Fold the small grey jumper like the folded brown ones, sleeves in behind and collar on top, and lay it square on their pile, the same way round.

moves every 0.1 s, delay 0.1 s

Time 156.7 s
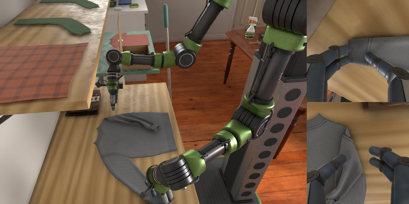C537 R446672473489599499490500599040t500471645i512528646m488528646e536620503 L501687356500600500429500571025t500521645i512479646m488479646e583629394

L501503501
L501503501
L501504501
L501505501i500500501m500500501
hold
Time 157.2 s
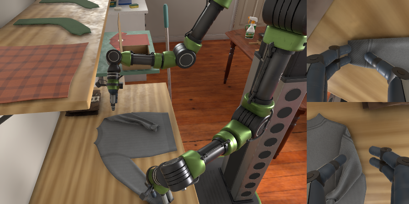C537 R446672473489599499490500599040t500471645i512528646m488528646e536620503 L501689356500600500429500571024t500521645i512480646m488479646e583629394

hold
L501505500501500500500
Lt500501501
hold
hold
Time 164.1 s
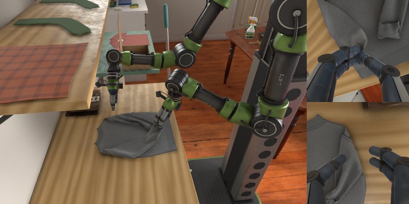C537 R446672473489599499490500599040t500471645i512528646m488528646e536620503 L505669433456587477552545572000t500506645i512496646m488496646e596629395

L503517512496506495500
L502516511497506495500
L503516510497506496500
L503516509498505496500
L503515508498505496500
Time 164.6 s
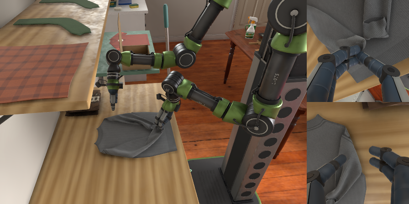C537 R446672473489599499490500599040t500471645i512528646m488528646e536620503 L506677438459588476562546564000t500506645i512496646m488496646e592629397

L503514507498504495500
L502513506498504496500
L502513505499503496500
L502512504499503496500
L502508503
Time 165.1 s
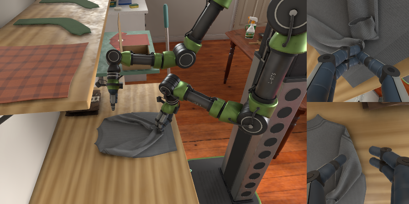C537 R446672473489599499490500599040t500471645i512528646m488528646e536620503 L507683441463590475568544558000t500506645i512496646m488496646e588629399

hold
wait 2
Rt500501500i500499500m500499500
R501500499500500499500t500504500i500496500m500495500 Lt500477485i500518489m500518490
R501501498 L501499500t500493495i500503496m500503497
Rt500504500i500496500 Lt500510500i500489500m500489500
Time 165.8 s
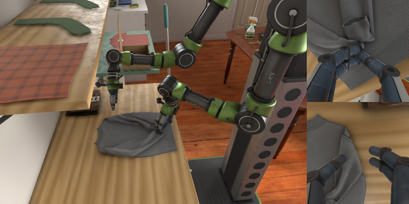C537 R446672473489599499490500599038t500472645i512527646m488527646e536620503 L507685442465591475570542557000t500506645i512495646m488496646e587629400

R501501498500500499500t500504500i500496500m500495500 L502498500t500514501i500486500m500486501
Rt500504500i500496500 L502497501t500517502i500485501m500484501
R501501498t500504500i500496500m500496500 L502497501501500501500t500510501i500491501m500491501
R501501498500500499500i500498500 L502496501t500503500i500497500m500497500
R501501498t500510497i500493498m500492498 L502496501
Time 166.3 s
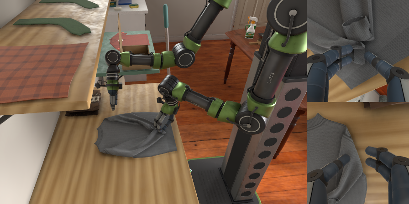C537 R446673473491600499490500599026t500478645i512521646m488521646e535619503 L507685442465591476570542557023t500521646i512481646m488481646e587629400

Rt500502500i500499500m500498500 L502495501i500501500
R501501498501500499500t500507498i500494499m500494499 L502494501501499500500t500499500
Rt500496502i500502501m500503501 L503493501
R501501498500500499500 L503490502502498500500
R502501498500500499500 L503488502502498500500
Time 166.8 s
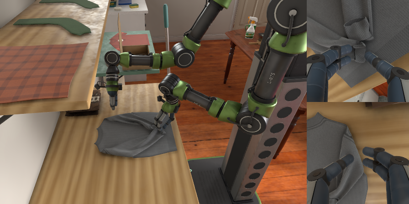C537 R446674472492600500490500599014t500484644i512516646m488515646e534619502 L508683443465591477570542558023t500520645i512481646m488480646e588629399

R501501498 L503487503503498500500
R501501498500500499500 L504488503503497500500
R501501498500500499500 L504488505505496500500
R501501498 L504489507506494499500
R501501498500500499500 L503489511507490499500
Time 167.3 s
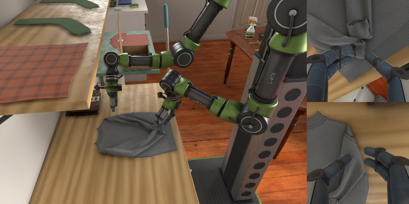C537 R446675471494600499490500599022t500480646i512519646m488519646e534618502 L509678444466592479567539563022t500520645i512481646m488480646e589629399

R501501498500500499500 L503490514509487499500
R501501498 L503490518510484499500
R501501498500500499500 L504491519511482498500
R501501498 L504493521511481497500
R501501498500500499500 L503495521511481497500
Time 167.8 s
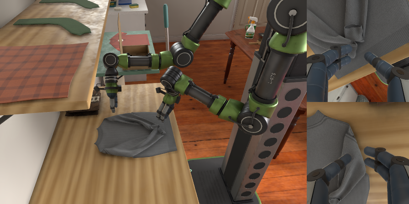C537 R446676470496600500490500599022t500480646i512519646m488519646e533618501 L510674451471595485554529579022t500520645i512481646m488480646e589629399

R502501498 L503497520510482497500
R502501498500500499500 L502498519509483496500
R502501498500500499500 L502500518508484496500
R501501498 L501502518507484495500
R501500498500500499500 L501503518506484495500
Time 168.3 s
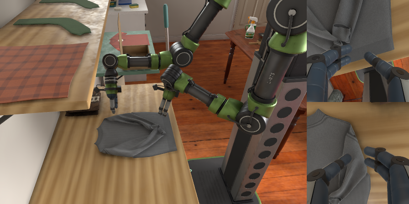C537 R447676469497600500490500600022t500480646i512519646m488519646e532617501 L511673459479598492532514594022t500520645i512481646m488480646e588629400

R501500498 L501504518506484495500
R501500498501500499500 L502505517505485494500
R501501498501500499500 L502506517505485494500
L501507516504485493500
R501501499500500499500 L500508516504485493500
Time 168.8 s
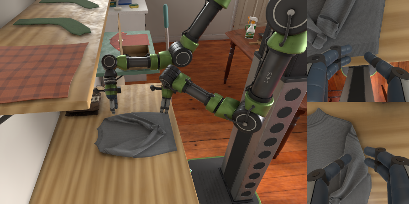C537 R447677469498600500490500599022t500480646i512519646m488519646e531617501 L511675467489599496510505599022t500520645i512481646m488480646e585629401

R501500499 L500509516503486493500
R501500499500500499500 L501509515503487494500
R501500499 L501506510502491496500
L501503505
hold
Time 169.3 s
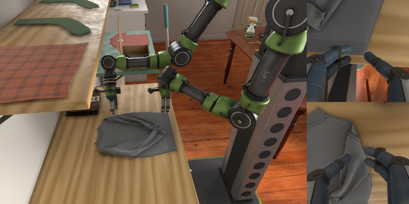C537 R447677468500600500490500599022t500480646i512519646m488519646e530616500 L511679474499600499491501600022t500520645i512481646m488480646e582629404

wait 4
L501500499
hold
hold
hold
R502502499500498500500 L501502500
R503506499500495500500 L501505500
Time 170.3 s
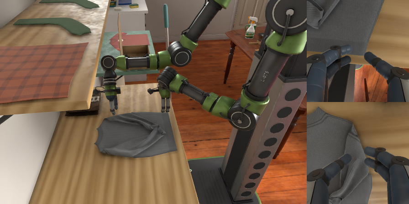C537 R447677468500600500490500599022t500480646i512519646m488519646e530616500 L511679474500600500489500599022t500520645i512481646m488480646e582629404

R504509499500493500500 L501508500
R504510499499492500500 L501509500
R504511499499492500500 L501510500
R504511499500492500500 L501510501
R504511499500492500500 L502511501
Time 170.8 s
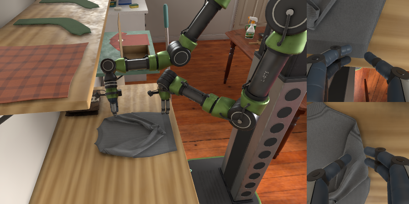C537 R448682468500600500480501598022t500480646i512519646m488519646e529615500 L511683474500600500489500599022t500520645i512481646m488480646e582629404

R504510499500492500500 L501510501
R504510499500492500500 L501509500
R504509500500493500500 L501508500
R503506500500495500500 L501505500
hold
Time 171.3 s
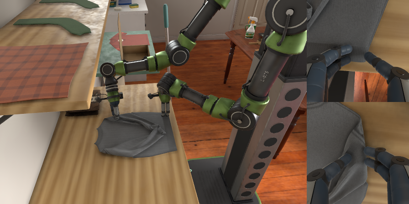C537 R449686468500600500469500595022t500480646i512519646m488519646e527614499 L512687474500600500489500599022t500520645i512481646m488480646e582629404

hold
hold
R501500499 L501501500
R501501499 L501502500
R501503499 L501503500
R501503500 L501503500
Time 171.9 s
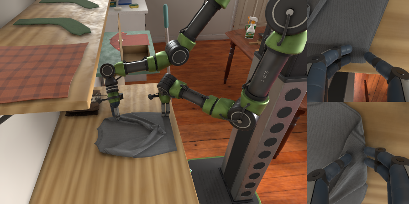C537 R449687467500600500468500595022t500480646i512519646m488519646e527614499 L512688474500600500489500599022t500520645i512481646m488480646e582629404

R501503500 L501504499
R501503500 L501504499
R501503500 L501505499
L501505500
Li500499501m500500501
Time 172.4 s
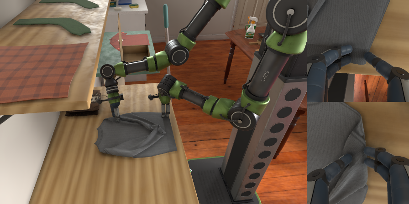C537 R449688467500600499468501595021t500481645i512519646m488519646e526614499 L512689474500600500489500599022t500520645i512482646m488481646e582629404

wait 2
R501502500t500504500i500496500m500496500 L501504499t500495500i500504501m500504501
R501502499 L501504498
R502502498i500496500m500495500 L501503497
R502502498t500504500i500496500m500495500 L501503497t500495500i500505500m500504500
R502502498i500496500m500495500 L501503497t500495500i500505500m500504500
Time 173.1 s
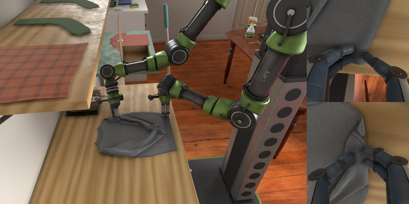C537 R449688467500600499467501595015t500484645i512516646m488515646e526614499 L512689474500600499489501599014t500516645i512485646m488484646e582629404

R502502498t500503501i500496500m500495500 L501503497m500504500
R502502498t500503501i500495500m500495500 L502502497t500495500i500504501m500504501
R502502497t500503501i500495500m500495500 L502502496t500495500i500504501m500503501
Rt500504500i500495500m500495500 L502503497t500495500i500504501m500503501
Rt500505500i500495500m500494500 Lt500495500i500505500m500504500
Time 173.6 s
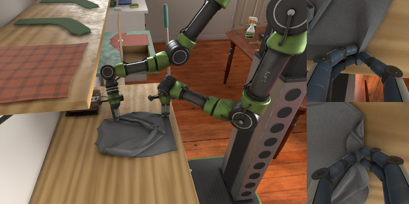C537 R450688466500600499468501595005t500488645i512511647m488510647e527614499 L512689473500600500489500599002t500509645i512491646m488490646e583629403

Rt500502500i500494500m500493499 Lt500495500i500505500m500504500
Rt500499500i500494500m500492499 Lt500494500i500501500m500505500
Ri500493499m500496498 Lt500498499m500505500
Rt500501499m500496498 Lm500506500
R502502499t500513495i500489495m500488494 L501503499t500491496i500506498m500505498
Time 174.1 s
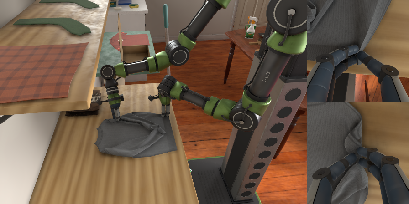C537 R450688466500600499468501595002t500488646i512506648m488507648e527614499 L512688472499600500489500599000t500507647i512492647m488493647e583629403

R502502499t500524488i500482490m500479490 Lt500479489i500514493m500513493
Rt500531481i500476485m500473485 Lt500469481i500522488m500520488
Lt500468478i500524486m500523486
Rt500527483 Li500524487m500523487
hold
L502502500
hold
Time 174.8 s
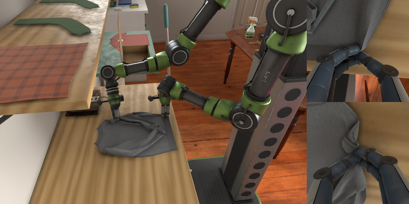C537 R450688465500600500468500595000t500492644i512504646m488505647e527614498 L512689472500600500489500599000t500504645i512494646m488495646e583629403

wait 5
R501500500
R501497499 L502499499
R501494498500501500500 L502495498
R501491497500502501500 L502491497500501499500
R501489496500503501500 L502489496
R501488495500504501500 L503488495
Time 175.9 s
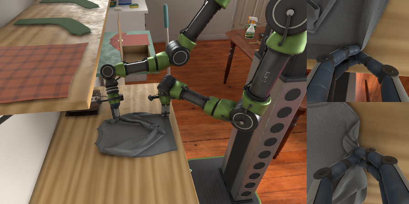C537 R450686465500600500469500595000t500493644i512503646m488504647e528614498 L512687471500600500490500599000t500504645i512495646m488495646e583629403

R501488494501504500500 L503488494
R501489494501505500500 L502488494
R501489493501505500500 L502489493501500500500
R501490492502506500500 L503490491502500500500
R501489490504507501500 L503490490504500500500
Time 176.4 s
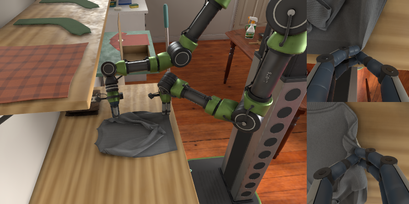C537 R450682462500600501475499597000t500493644i512503646m488504647e530615498 L513682469500600501490499600000t500504645i512495646m488495646e585629402

R501490489506508501500 L503490489506500501500
R501491488507509501500 L503492488507500501500
R501494489507508501500 L503494489507500501500
R501496489507508502500 L503497489507500501500
R501499491507507502500 L502500491507500501500
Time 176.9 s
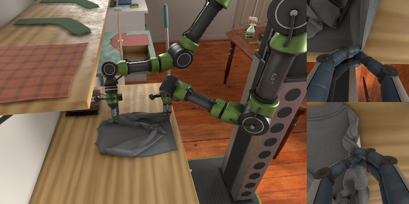C537 R450678458499600510487490599000t500493644i512503646m488504647e531616495 L513679464499600510490490599000t500504645i512495646m488495646e590629398

R502501491507507502500 L502502491507500501500
R502502492507506502500 L502503492507500501500
R502502493506506502500 L502504493507500501500
R502503494506505503500 L502505493506500501500
R502504494506505502500 L502506494506500500500
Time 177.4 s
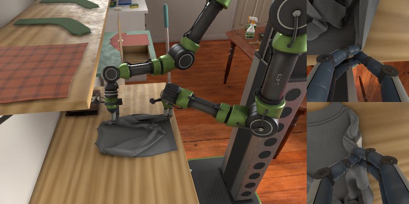C537 R450679455498598520497480598000t500493644i512503646m488504647e532615491 L514680461498598520490480597000t500504645i512495646m488495646e594629396

hold
L501502499502500500500
R500500500
R500500500500500501500
hold
R501499500
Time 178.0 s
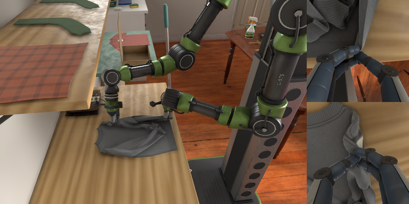C537 R450680453498597524501476597000t500493644i512503646m488504647e532615490 L514681460498597524490476597000t500504645i512495646m488495646e596629396

hold
L501500500
R501501500501500500500 L501502499501500500500
R501503499502501500500 L501504499
R501504499 L501505498502500500500
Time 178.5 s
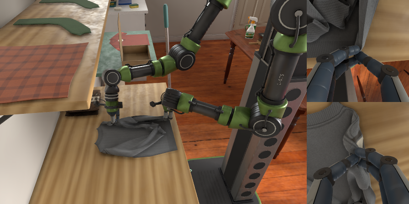C537 R450681453497597525501475597000t500493644i512503646m488504647e532615490 L514681460498597525490475596000t500504645i512494646m488495646e596629396

R501505498502501500500 L501506499502500501500
R501505498502501501500 L501506498503500501500
R502505498503502501500 L501506499503500501500
R502505498 L501506498
R502505498502501501500 L501506499502500500500
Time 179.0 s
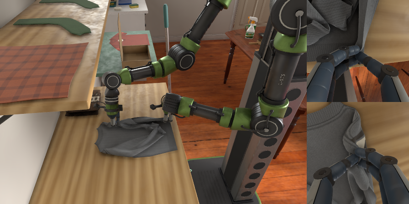C537 R450683453497596528503472596000t500493644i512503646m488504647e531615488 L514684459497596528491472595000t500504645i512495646m488495646e597629395

R501505498502501501500 L500506499502500500500
R501504499502501501500 L500505499502500500500
R501502499
hold
R501500500 L501500500
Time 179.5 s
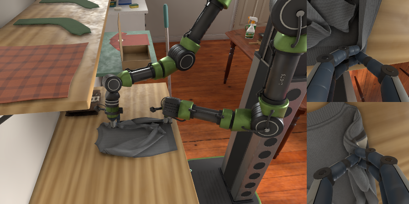C537 R451685452497595531504470595000t500493644i512503646m488504647e531614487 L514686459497595531490469595000t500504645i512494646m488495646e598629396

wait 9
Rt500525485i500480488m500478487 Lt500472481i500521488m500521488
Rt500513492i500491494m500489493 L501499501t500485490i500510494m500510494
R501498500t500496499i500507499m500506498 Lt500505498i500495499m500494499
R500498500499500499500t500488502i500515501m500514500 L501498502t500515500i500487501m500487501
Rt500486503i500516501m500515500 L501498501499500501500t500517501i500486501m500485501
R500498501498500499500t500487503m500513501 L500498501498499501500t500515502i500488502m500488502
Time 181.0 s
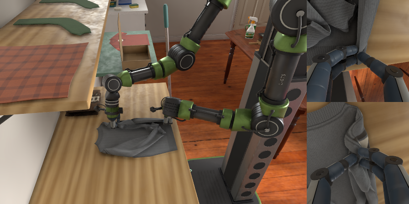C537 R450685452497595530504470595008t500487644i512512646m488512646e531614487 L514686459497595530490469595007t500512644i512488646m488488646e598629395

R501497501498500500500t500495501i500505500m500505500 L501497501t500506501i500495501m500495501
R501496501498500500500t500499500i500501500 L501496501498500500500t500501500i500499500m500499500
R502494500497500501500t500501500m500499500 L501494500497500500500t500498500m500501500
R502491500496499501500 L501491500496500501500
R503487500495498502500t500501500m500499500 L501487500495499502500t500499500
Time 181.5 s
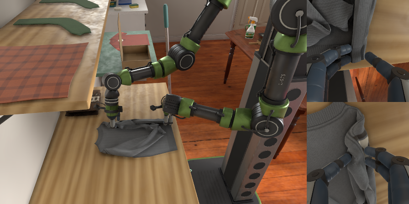C537 R450683452497596527504473596024t500479646i512520646m488520646e531614488 L514685459497596527490473596023t500521645i512481647m488480647e598629395

R502483501494498503500 L501484500494500503500
R503480501494497503500 L502480500493500504500
R503479501494497503500 L502479500493500504500
R502484501495498502500 L502484500495499503500
hold
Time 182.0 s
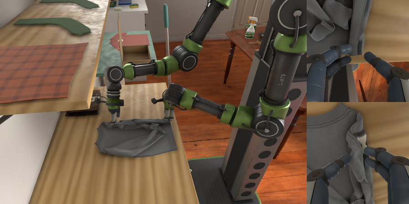C537 R451676452492598518501482598023t500480646i512520646m488519646e535617491 L514677459492598518491481598022t500520645i512481646m488481647e598629394

R501497500
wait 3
L501500501
hold
hold
R503497504498499502500 L502497493497500501500
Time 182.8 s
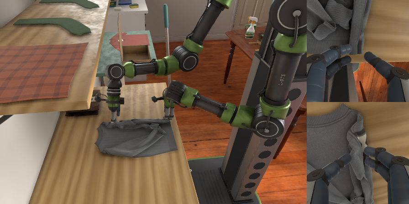C537 R451675451492598517501483599023t500480646i512520646m488519646e536618492 L514676459491598517490482598022t500520645i512481646m488481647e598629394

R506495507495498503500 L502495484495500502500
R510493509493497504500 L502492476492500503500
R513492509492497504500 L501492473492499504500
R515492508492497504500 L500492472491499504500
R517492507493497503500 L498493471492499504500
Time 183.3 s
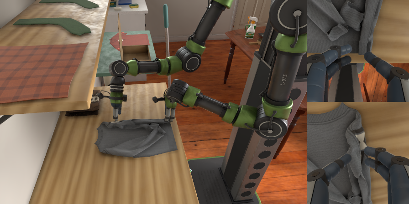C537 R453673454488599510499490599023t500480646i512520646m488519646e541621495 L514674452488599510491489599022t500520645i512481646m488481647e601628393

R520493506494497503500 L496493470492500503500
R522494505494497503500 L495494469493500503500
R525496504 L494495469495500502500
R527497503497498502500 L493497468
R532498501499498501500 L488498465498500501500
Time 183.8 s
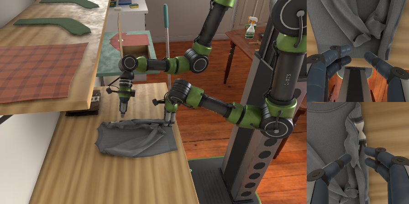C537 R462670456483599500495499600023t500480646i512520646m488519646e552625500 L512672439483599500490498600022t500520645i512481646m488481647e604628393

R537499499 L484499463498501500500
R544500495500498500500 L477499460499502500500
R550500492500498499500 L471499459499503500500
R554501488 L466499460499504500500
R555500485500498500500 L462499463498504500500
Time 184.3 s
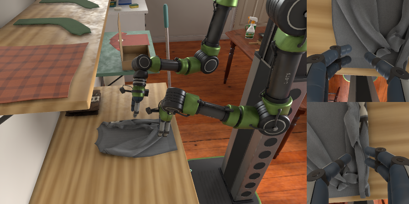C537 R478670455482598498492500600023t500480646i512520646m488519646e566629504 L504671423483599499492500600022t500520645i512481646m488481647e600629398

R552501482 L460499469498504500500
R547501480500499500500 L459499476498504500500
R540502478 L460500485499504500500
R535503476500500498500 L461501492499505499500
R531505473500500497500 L461503496499505497500
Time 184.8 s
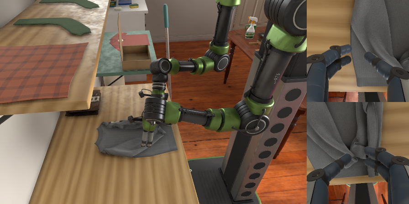C537 R499670447482598498490500600023t500480646i512520646m488519646e580629510 L487671410483599498498501600022t500520645i512481646m488481647e582629398

R529507469500500495500 L461504498499505496500
R526509466500500494500 L462506499500504495500
R524510463500500493500 L462507500500504494500
R521510461500500493500 L463507501500505493500
R519511461501499492500 L463507503500505493500
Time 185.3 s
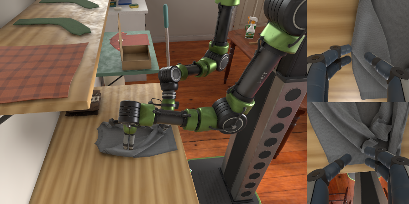C537 R511674434488599499490500600023t500480646i512520646m488519646e579629510 L471674409489599499505502600022t500520645i512481646m488481647e562625397

R516511460500499492500 L465508505501505493500
R514510463500500493500 L467508506501504494500
R510507474500500495500 L478505505501503496500
R506503487
hold
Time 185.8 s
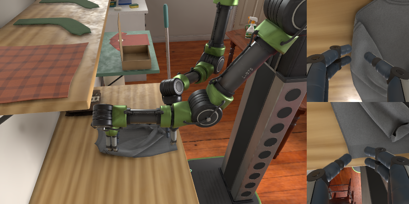C537 R517678418499600501490499599023t500480646i512520646m488519646e572629501 L456678410500600500512500599022t500520645i512481646m488481647e540616397

L501498501
hold
L500500501
R500503501 L500503501
R501506501 L501506501
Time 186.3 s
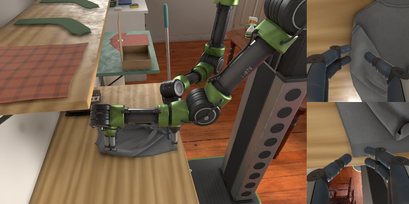C537 R518679417499600500490500599023t500480646i512520646m488519646e571629501 L455678411500600500513500599022t500520645i512481646m488481647e539615397

R501509501 L501508501
R502509501 L502509501500501500500
R502510501 L502510501
R502511502 L501511501
R502511502499500500500 L501511501
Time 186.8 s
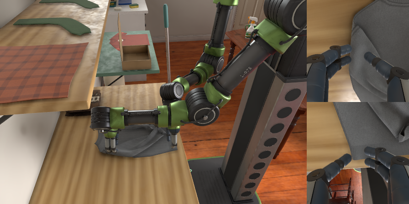C537 R518682417500600500490500599023t500480646i512520646m488519646e572629501 L455681411500600500513500599022t500520645i512481646m488481647e539615397

R502510502 L501511501
R502510501 L501510501499501500500
R501509501 L501509501
hold
L501502501500500500500
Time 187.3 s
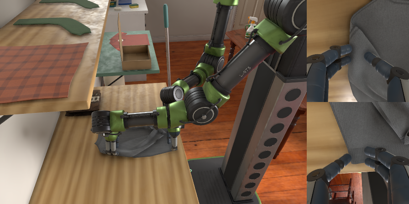C537 R518687417500600500490500599023t500480646i512520646m488519646e572629502 L455686411500600500514500599022t500520645i512481646m488481647e538614397

R501500500
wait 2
R501500501 L502500500
R501501501 L501502500
R501503501 L501504500
R501504500 L501504500
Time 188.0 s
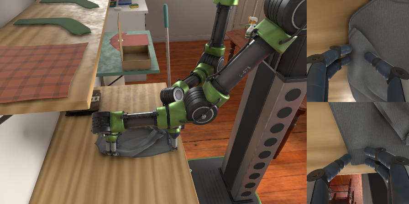C537 R518688417500600500490500599023t500480646i512520646m488519646e572629502 L455687411500600500514500599022t500520645i512481646m488481647e538614397

R501504500 L501504500
R501503500 L501504500
R501504501 L501505500
R501503501m500500501
Ri500499501
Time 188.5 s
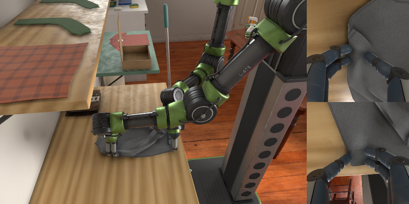C537 R518689417499600500490500599022t500480646i512519646m488519646e572629502 L455688411500600500514500599022t500519645i512481646m488481647e537613397

hold
Ri500500501
R501503500 Lt500502501
hold
Rm500501501
R501503501t500506499i500495500m500496500 L501503500t500497501i500504500m500505500
R501502502t500506500 L502503502
R500502503m500495500 L502503503t500496501i500504500m500505500
R500502503t500505500i500496500m500496500 L502504503t500496500i500505500m500505500
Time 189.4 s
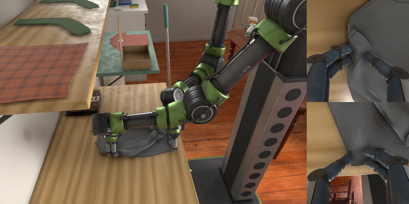C537 R518689418499600500490500599016t500484645i512516646m488516646e572629502 L455688412500600500514500599018t500518645i512483646m488484647e537613397

R500502503t500505500i500496500m500496500 L502503502t500496500m500505500
R501502503t500505500i500496501m500496501 L502503502t500496500i500505500m500505500
R501502504t500505500i500496501 L502503503t500496500i500505500m500506500
R501502504t500505500i500496501m500496501 L502503503t500501501i500505500m500506500
R500503503t500505500i500495500m500496500 L502503503i500505500m500506500
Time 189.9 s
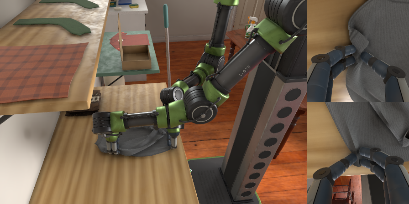C537 R518688419499600500490500599003t500490646i512511647m488511646e572629502 L455688413500600500514500599007t500513645i512488647m488490647e537614397

Rt500506500i500495500m500496500 Li500505500m500507500
R501503501t500506499i500495500m500495500 Li500506500m500507499
R501502501t500502499i500495500 Li500506500m500507499
Ri500499500m500497500 Li500507499
Rt500515493i500490496m500491496 Lt500495498i500506497m500507497
